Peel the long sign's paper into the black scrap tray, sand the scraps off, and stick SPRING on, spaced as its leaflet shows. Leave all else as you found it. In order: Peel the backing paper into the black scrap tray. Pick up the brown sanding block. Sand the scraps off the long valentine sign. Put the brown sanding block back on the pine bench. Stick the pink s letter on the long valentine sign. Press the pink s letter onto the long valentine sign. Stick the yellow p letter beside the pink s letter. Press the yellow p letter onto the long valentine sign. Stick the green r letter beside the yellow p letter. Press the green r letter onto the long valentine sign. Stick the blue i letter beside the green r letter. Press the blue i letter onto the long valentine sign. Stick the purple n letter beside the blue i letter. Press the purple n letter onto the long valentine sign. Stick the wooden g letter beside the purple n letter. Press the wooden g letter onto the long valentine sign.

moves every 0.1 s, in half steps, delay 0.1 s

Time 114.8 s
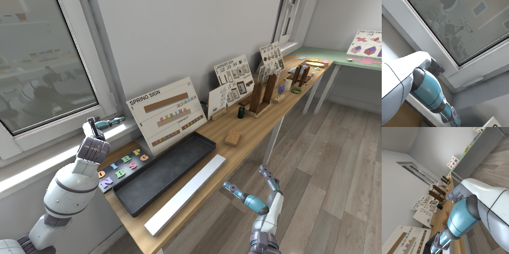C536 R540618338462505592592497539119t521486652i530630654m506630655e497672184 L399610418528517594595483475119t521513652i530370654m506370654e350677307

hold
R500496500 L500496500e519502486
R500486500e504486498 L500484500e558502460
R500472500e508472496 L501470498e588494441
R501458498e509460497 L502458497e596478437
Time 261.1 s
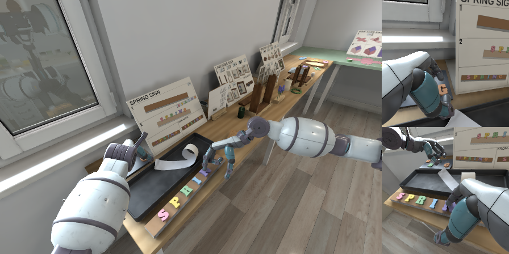C536 R520644367471573438417513554054t521506653i523608655m508555593e665608347 L440644396539582543576498435025t524473633i525411635m509446592e439601240

L485534514501498503500e512508515
L496520507
Ri497503500
Ri497503500
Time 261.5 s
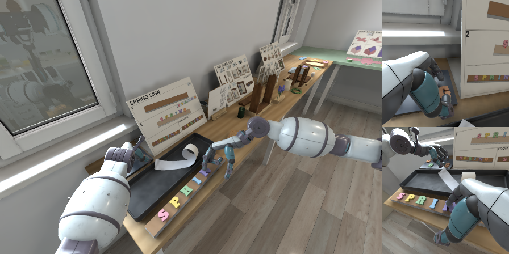C536 R520644367471573438417513554055t521506653i522608654m508555593e665608347 L437650398538582543577498436025t524473633i525411635m509446592e441602242

hold
Ri497504500
L499508502500502500500
Ri497504499 L498516503
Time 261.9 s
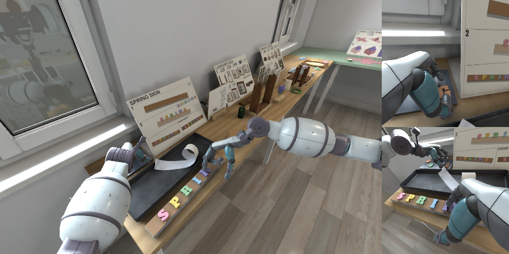C536 R520644367471573438417513554055t521506653i521608655m508555593e665608347 L438651398538582543576499435025t524473633i525411635m509446592e441602242

L498522503500502500500
L501522503
Ri497504499 L499514502
L499508502
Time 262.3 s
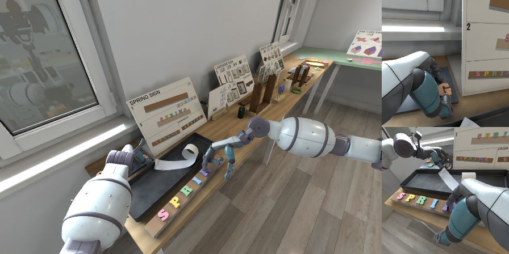C536 R520644367471573438417513554055t521506653i521608654m508555593e665608347 L438654399538582543576499435025t524473633i525411635m509446592e442603242

L499504502
Ri497504500 L499506502i500502500
Ri497504500 Lt500501500i500505500
hold
Li500505500
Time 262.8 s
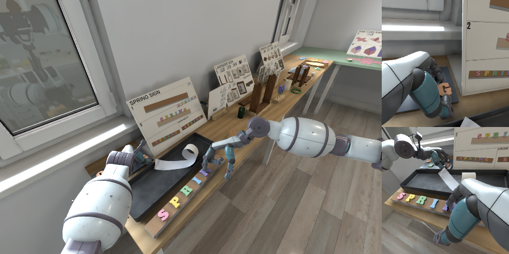C536 R520644367471573438417513554055t521506653i521609655m508555593e665608347 L437655399538582543576499435024t524474633i525414635m509446592e442603242

Ri497505499 Li501505500
Li501505500
Li501505500
Li501505500
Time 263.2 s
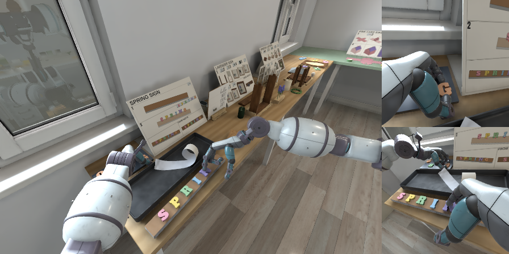C536 R520644367471573438417513554055t521506653i521609655m508555593e665608347 L437655399538582543576499435021t524474633i526420635m509446592e442603242

Li499500500
L500506500t500497500i500501499
Lt500494499i500503498m500500496
Lt500493499i501506498
L499504502m500500496
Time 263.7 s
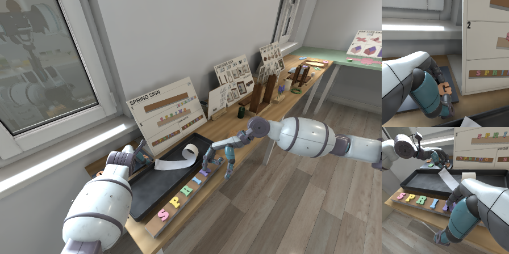C536 R520644367471573438417513554055t521506653i521609655m508555593e665608347 L438655398538582543576499435019t525471633i526420635m509445590e442603242

Lt499495498i501508497m500500496
Ri498505499 Lm500500496
Lm500500496
Lm500500496
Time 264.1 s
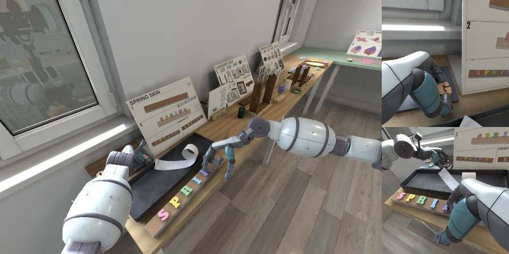C536 R520644367471573438417513554055t521506653i521609654m508555593e665608347 L438655398538582543576499435017t525470634i526420635m509445585e442603242

R501508503
R502494504 L498498503m500500496
R506478509i498504500 L499488504
R516458523 L501468503
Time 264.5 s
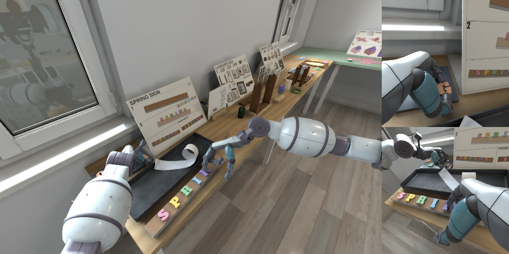C536 R521643367472573437417514554057t521506653i520613654m508555593e666607348 L438654398538582543576499435017t525470634i526420635m509445581e442603242

R532450538i501497501 L508450496t499497498i501507498m500499498
R553462557i502496501 L524436475t499499498i501505498
R569480573i502496500 L542428459t499500498m500499500e479490459
R575490582 L552424448i501506498m500500502e478488451
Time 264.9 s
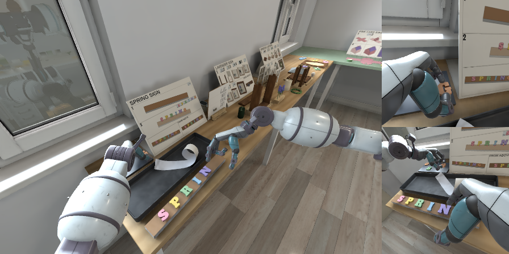C536 R528635376472573437417515554056t521506653i521611655m508555593e672600352 L441644396538582543576499435018t524470634i526419636m509444579e439601237

R572490583 L557424447t500498499i501506498m500500501
R563492571 L559426445t500497499i501506498
R548496554 L561428445t500496499i501507498m500500499
R526498530 L571434449t499496498i501508497e489490471
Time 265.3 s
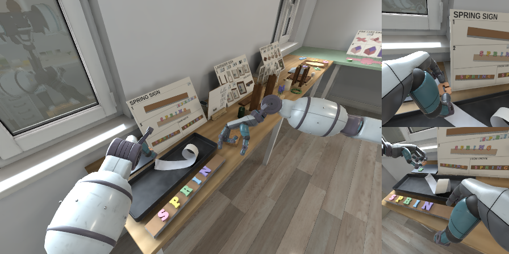C536 R542633392472573437417515554055t521506653i521609654m508555593e677594353 L452628385537582544576500435018t524471634i526420636m509444580e436600228

R509500511 L581448456t499495498
L595474470500502500500
R500502500 L605502487501504503500
L609528503502504504500t500496497e540544522
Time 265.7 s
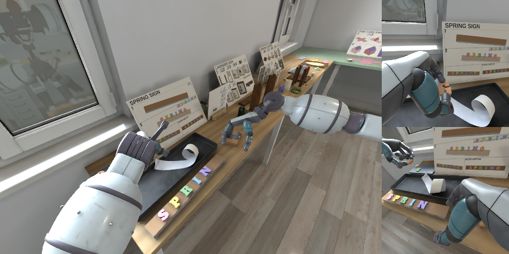C536 R544633394472573437417515554055t521506653i521609654m508555593e677593353 L469619376537582544576500435017t524470634i526419636m509444579e438603227

L604544514504502505500e548548530
L600552519504502505500t499498498i501507497m500500499e555552530
L599552521504502505500t499500498i501505498e559552530
L598552520504500505500m500500501e562550530
